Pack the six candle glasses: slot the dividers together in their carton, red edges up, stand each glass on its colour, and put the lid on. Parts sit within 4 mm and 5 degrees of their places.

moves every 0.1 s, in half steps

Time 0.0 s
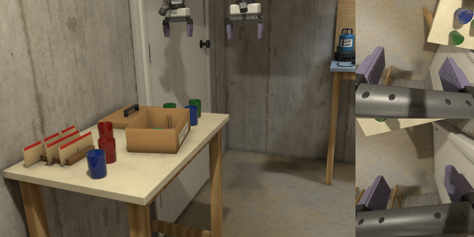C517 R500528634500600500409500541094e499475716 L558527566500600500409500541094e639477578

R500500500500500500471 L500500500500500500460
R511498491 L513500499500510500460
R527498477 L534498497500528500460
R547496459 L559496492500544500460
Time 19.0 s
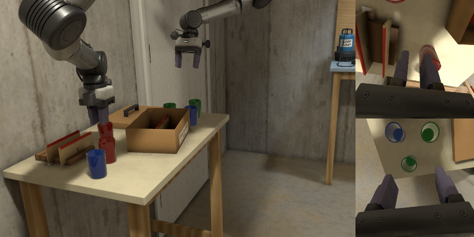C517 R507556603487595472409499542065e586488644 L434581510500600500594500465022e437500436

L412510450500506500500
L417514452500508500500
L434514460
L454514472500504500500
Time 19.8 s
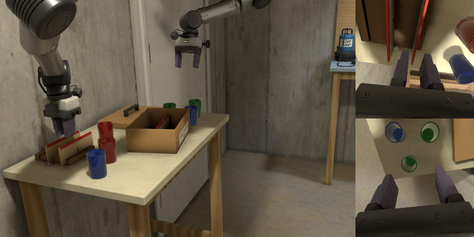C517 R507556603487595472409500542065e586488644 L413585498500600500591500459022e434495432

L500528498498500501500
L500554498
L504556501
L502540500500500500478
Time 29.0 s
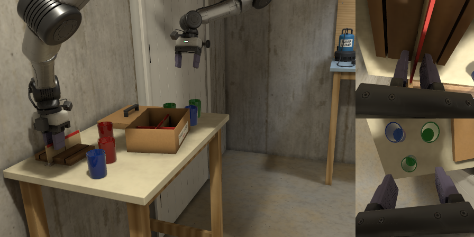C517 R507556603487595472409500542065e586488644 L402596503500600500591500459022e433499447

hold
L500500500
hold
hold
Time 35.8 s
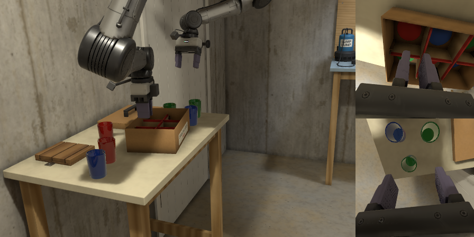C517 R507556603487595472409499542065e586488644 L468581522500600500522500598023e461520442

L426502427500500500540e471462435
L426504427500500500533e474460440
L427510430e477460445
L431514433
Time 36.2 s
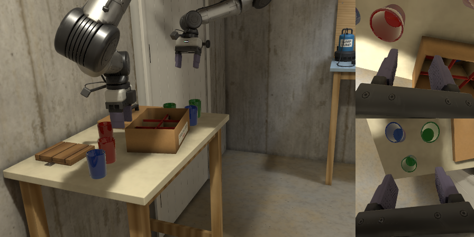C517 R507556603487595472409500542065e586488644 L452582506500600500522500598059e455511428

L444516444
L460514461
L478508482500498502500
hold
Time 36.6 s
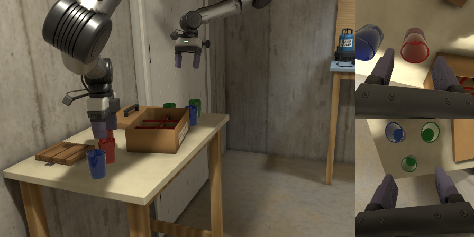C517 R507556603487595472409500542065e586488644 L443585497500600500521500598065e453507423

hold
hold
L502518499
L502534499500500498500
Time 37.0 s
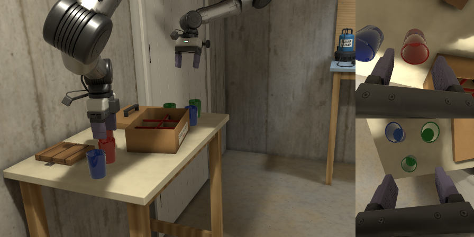C517 R507556603487595472409499542065e586488644 L443586497499600500521500598065e454508423

L502534500
L500524502500500500482
L500514500
L502508500
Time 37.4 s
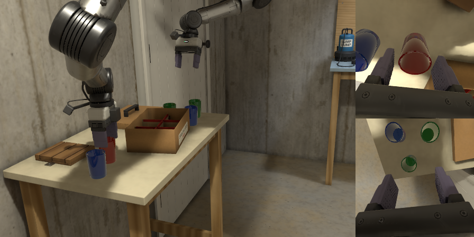C517 R507556603487595472409500542065e586488644 L443592497500600500521500598065e455510425

L500502500
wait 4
L500500500500500500496
hold
hold
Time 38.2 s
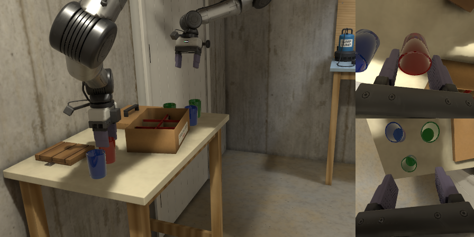C517 R507556603487595472409500542065e586488644 L443592497500600500521500598050e455510425

L502476500
L507452506
L516432519e486484492
L531422531
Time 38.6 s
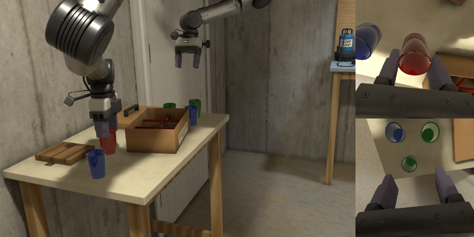C517 R507556603487595472409500542065e586488644 L445583499500600500521500598050e454508423

L540418539
L542424544
L542438544
L544456544
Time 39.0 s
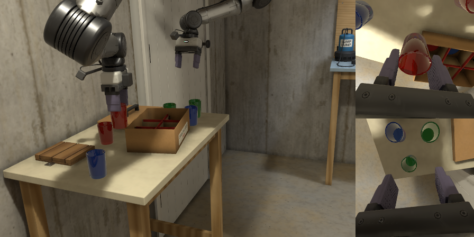C517 R507556603487595472409500542065e586488644 L454567508500600500521500598050e452509427

L551490550
L556518556e516538558
L550528548
L535522534
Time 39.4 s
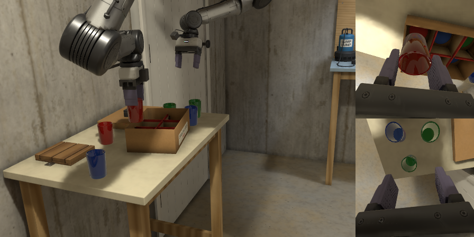C517 R507556604487595472409500542065e586488644 L465568519500600500521500598050e455516438

L518512517498502500500
hold
L500500500500500500500
hold
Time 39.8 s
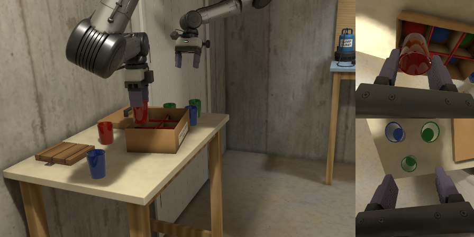C517 R507556603487595472409499542065e586488644 L467570521500600499522501598050e457518441

L500504498
L498524500
L498550500
L500570500
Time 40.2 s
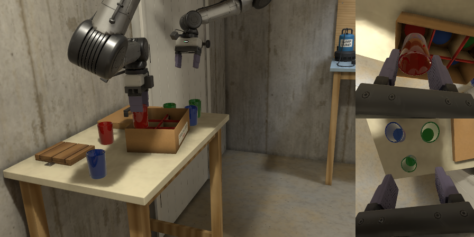C517 R507556603487595472409500542065e586488644 L467576521500600499522501598050e458519441

L500574500
L500562500
L500544500
L500528500
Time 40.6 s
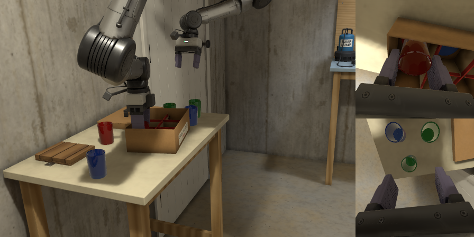C517 R507556603487595472409500542065e586488644 L467589521500600499522501598050e462521443

L500516500502500500510e500498502
L500506500502500500505
hold
hold
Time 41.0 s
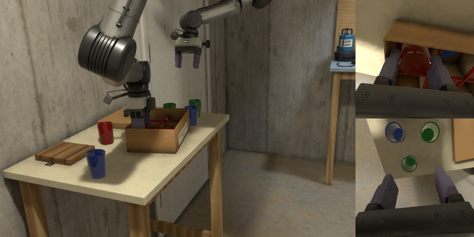C517 R507556603487595472409500542065e586488644 L467591521500600500522500598050e462521443

hold
hold
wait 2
L500476500
L497454495
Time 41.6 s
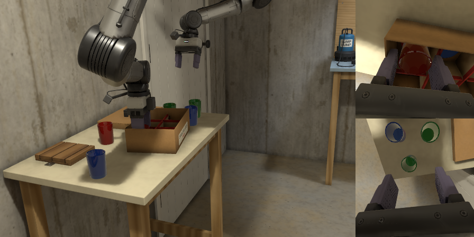C517 R507556603487595472409500542065e586488644 L467589521500600500522500598055e462521443

L487450478
L477462459498498500510
L465480435
L455494418500500500500e479458429
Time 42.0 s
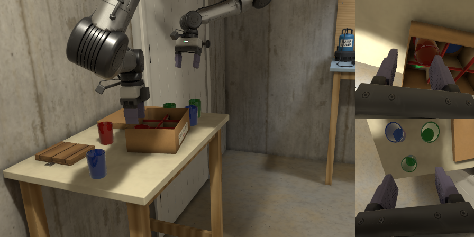C517 R507556604487595472409500542065e586488644 L462581513500600500521500598055e458516433

L451500411e480450425
L451500411e484448426
L453502411
L453504411
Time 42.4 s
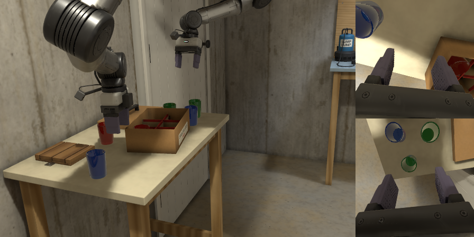C517 R507556603487595472409500542065e586488644 L452581493500600500521500598065e455505418

L450508413
L454514416
L464516433
L473514452
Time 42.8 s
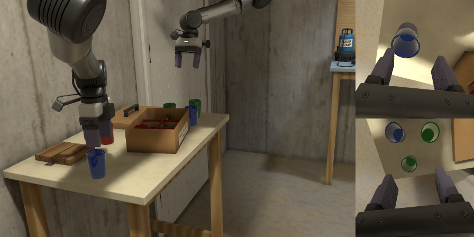C517 R507556603487595472409500542065e586488644 L442584476500600500521500598065e455496407

L486508476
hold
hold
hold
hold
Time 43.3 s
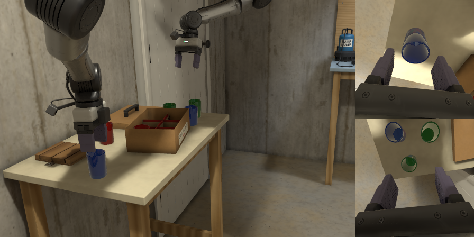C517 R507556603487595472409500542065e586488644 L440585473500600500521500598065e455494406

L500518500
L500534502
L501536502
L500526500500500500482
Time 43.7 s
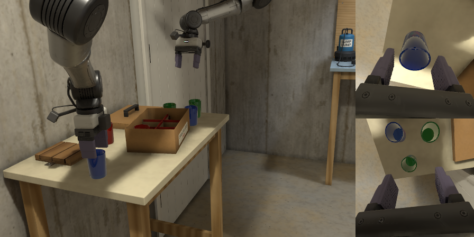C517 R507556603487595472409500542065e586488644 L440590473500600500521500598065e455497408

L500514498
L500506500
hold
hold
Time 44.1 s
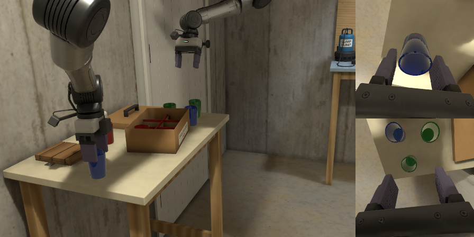C517 R507556603487595472409500542065e586488644 L440592473500600500521500598053e456498409

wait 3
L500500500500500500496
hold
hold
L502474507
L508448518e488480491
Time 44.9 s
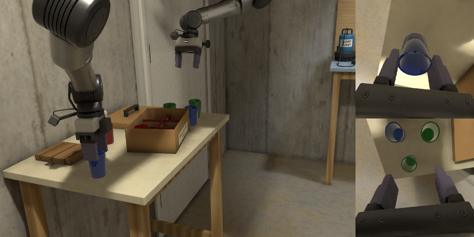C517 R507556603487595472409500542065e586488644 L441592473500600500521500598051e456497408

L518438544e485490502
L530440568
L539442582
L540444587
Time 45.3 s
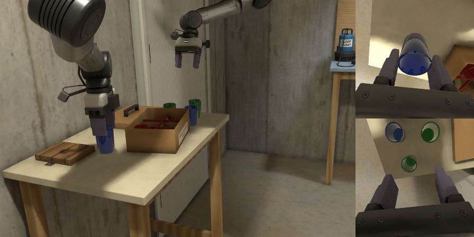C517 R507556603487595472409500542065e586488644 L447577486500600500521500598051e453499411

L539452589
L543464591
L545480596e498548580
L545492598e502548589
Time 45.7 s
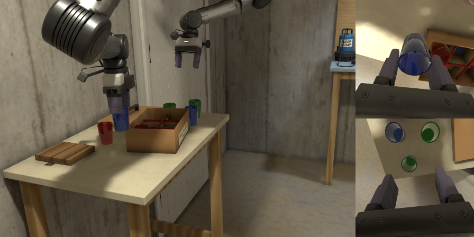C517 R507556603487595472409500542065e586488644 L456569506500600500521500598051e453508426

L543498598e507548593
L545500598e512546596
L545502598e516540597
L544504594
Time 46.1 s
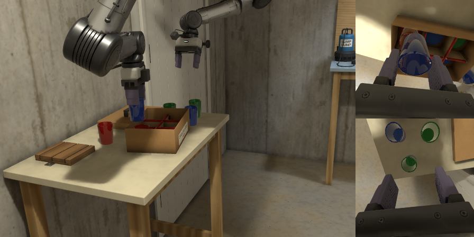C517 R507556603487595472409500542065e586488644 L465569527500600500521500598051e455518447

L536504577
L527502556
L511502528
L502500509
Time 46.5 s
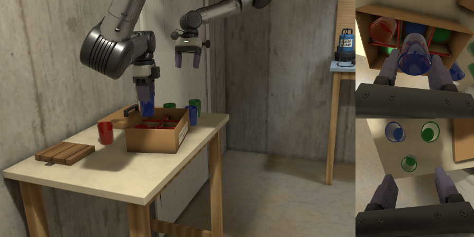C517 R507556604487595472409500542065e586488644 L471570540500600500521500598051e459522459

hold
hold
L500526500
L500554498500502500500
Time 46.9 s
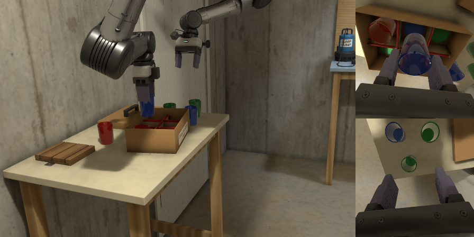C517 R507556603487595472409499542065e586488644 L471572540500600500521500598051e459522459

L502572499
L500574500e513506507
L500562500
L500544500
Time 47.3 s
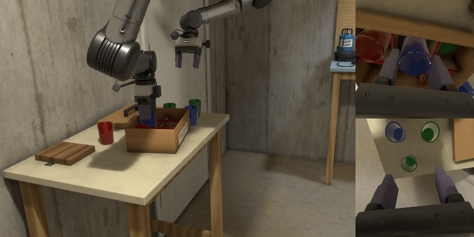C517 R507556603487595472409500542065e586488644 L471587540500600500522500598051e462524461

L500528498
L498516500500500500510
L498506500500500500505
hold
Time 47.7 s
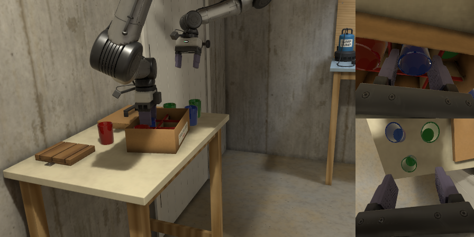C517 R507556603487595472409500542065e586488644 L471591540500600500522500598056e463524461

hold
hold
hold
hold
hold
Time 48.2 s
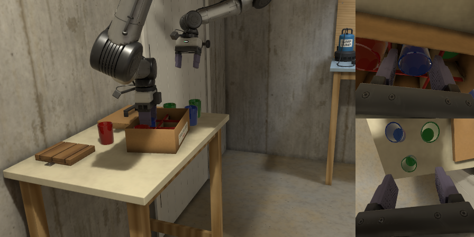C517 R507556603487595472409500542065e586488644 L471591540500600500522500598056e463524461

L500474500
L494452500
L469450498
L443462496500500500509
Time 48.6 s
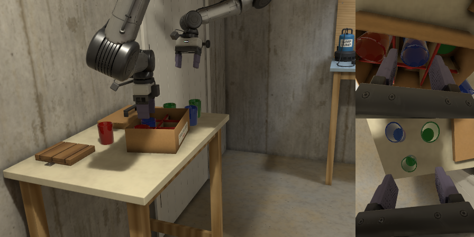C517 R507556603487595472409500542065e586488644 L468584540500600500522500598056e461523460

L417480495e454476492
L398496494e452472496
L390506492
L395514492
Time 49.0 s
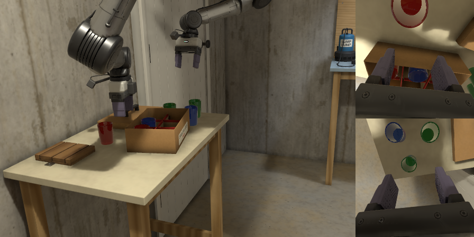C517 R507556603487595472409499542065e586488644 L448582538500600500522500598065e451518459

L415516493
L437514496
L468510498
hold
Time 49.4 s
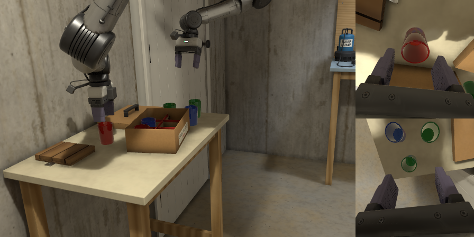C517 R507556603487595472409499542065e586488644 L434585537500600500522500598065e448515460

hold
hold
L502518500
L502534500502498500500
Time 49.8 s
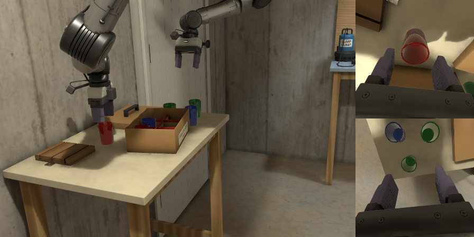C517 R507556603487595472409499542065e586488644 L434586537500600500522500598065e448515461

L502534500
L500524500500500502482
L498514500
L500506500500500500500
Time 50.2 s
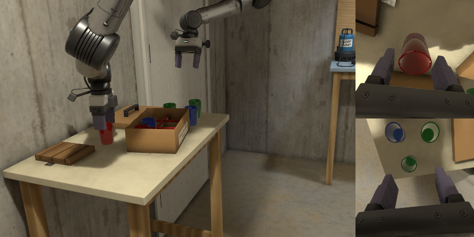C517 R507556603487595472409500542065e586488644 L434592537499600500521500598065e450517462

hold
hold
hold
hold
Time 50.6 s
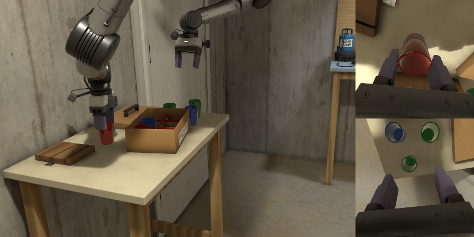C517 R507556603487595472409500542065e586488644 L434592537500600500521500598051e450517462

hold
hold
L504474501
L510446501e484488481
L527424499e484486473
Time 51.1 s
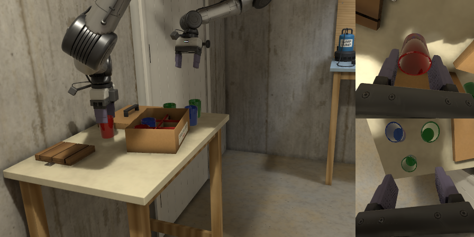C517 R507556603487595472409500542065e586488644 L436584537499600500521500598051e449516460

L546416497e490490473
L569422497e502498478
L583436499e512508486
L594454497e522516493
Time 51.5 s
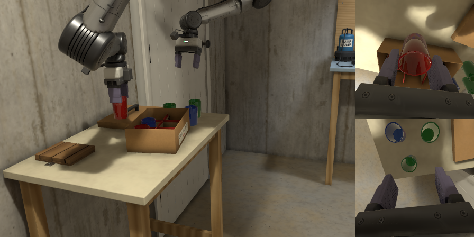C517 R507556603487595472409500542065e586488644 L451569537499600501521500598051e449515455

L602472497e531522500
L606488498e538524504
L608500497e544528507
L608508497500500500500e549528511
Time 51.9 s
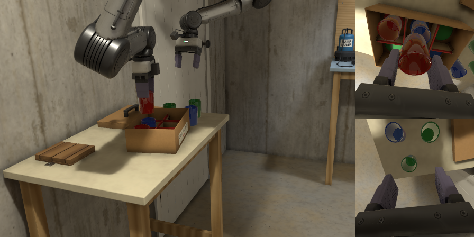C517 R507556603487595472409500542065e586488644 L474567536499600500521500598051e457520456

L602514497e551528511
L583514499e543522511
L558512498
L531508500
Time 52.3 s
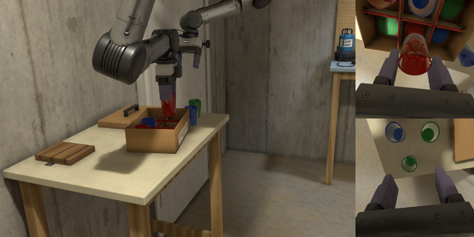C517 R507556603487595472409500542065e586488644 L490569536499600500521500598051e466525458

hold
hold
hold
L498526500
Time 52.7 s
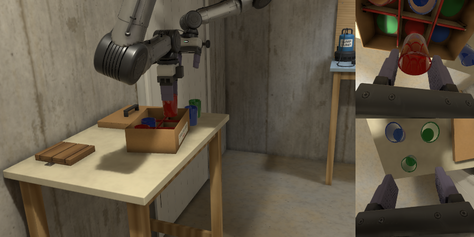C517 R507556603487595472409500542065e586488644 L490570536499600500521500598051e466526458

L498552500
L500570498
L500574500
L500562500e509502506
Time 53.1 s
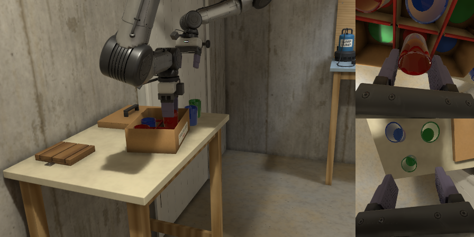C517 R507556603487595472409500542065e586488644 L490585536499600500521500598051e470527457

L500544500
L498528500500500500500
L500518500500500500510
L500506500500500500504
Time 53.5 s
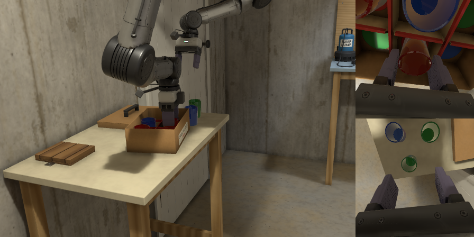C517 R507556603487595472409500542065e586488644 L490591536499600500521500598051e471527458

hold
hold
hold
hold
hold
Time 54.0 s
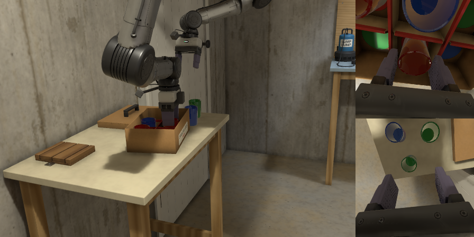C517 R507556603487595472409500542065e586488644 L490591536499600500521500598055e471527458

R504520499507496498500 L500476500
R511544497514490495500 L497454495500504500500
R515568491518486492500 L483448477501518502500
R518582492523484491500 L470454457505534503500
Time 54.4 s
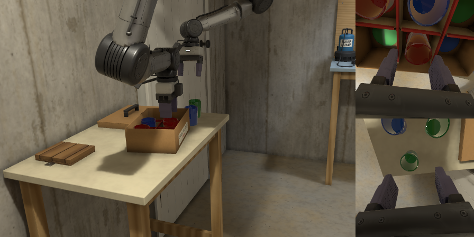C517 R509567603493598481406499534065e585493641 L488582533498600501530499595055e468526456

R519588490527482490500 L456462439509548504500e432458435
R520584493527482490500 L448470429511558505500e424444425
R516566494520486493500 L443470423511564505500e426434417
R511546497514490495500 L445466424511566505500e433424415
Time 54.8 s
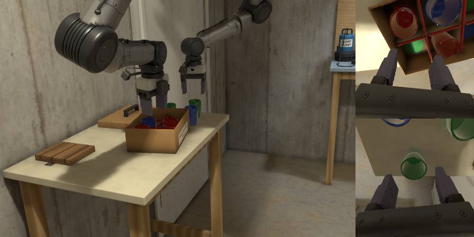C517 R513583601500600498403500523065e582503634 L477575517497599511568494573055e453514440

R506524500507494498500 L446466422511566505500e441416415
L444466422511566507500
L444466422511566507500
L446466422513566505500
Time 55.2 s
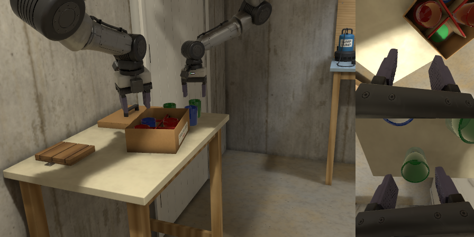C517 R514585601500600500402500521065e581505632 L465567500500598520595493531055e442495421

L446466420513566505500
L446464420511566505500
L448464423511566505500
R500500500 L449468425511564505500
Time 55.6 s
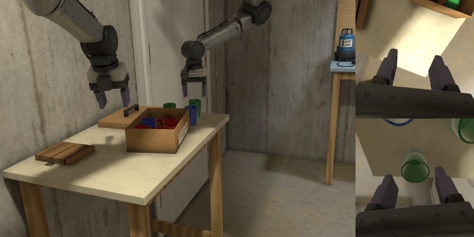C517 R513585601500600500402500521065e581504632 L453559483508596527598497482055e440473404

L456474437509554504500
L468480455507540504500
L485490478503522503500
L496498493
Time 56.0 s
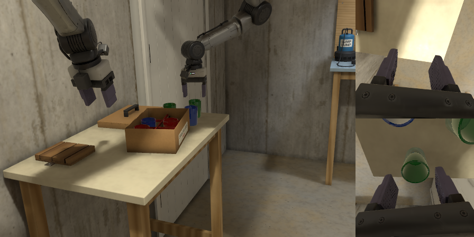C517 R513585601500600500402500521065e581505632 L448556475513595529591500459055e442462397

hold
hold
R498516500502500500500
R500532500
